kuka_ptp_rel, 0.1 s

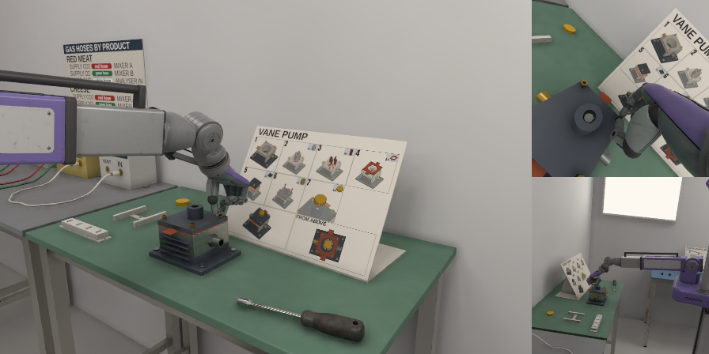R joints -1 82 129 17 -51 -25, 742 73 915, -5 3 -100, 94 35 -4, 0, tips 18 37 104, 19 56 103, 7 35 82, -8 30 74, -18 32 67. Torso joints 700. Base. Camera 194 -651 1235, 67 70 -25, 72 -69 -1

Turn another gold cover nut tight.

PTP_REL {A1 -1.58, A2 0.53, A3 6.9, A4 -7.59, A5 -3.93, A6 15.60}
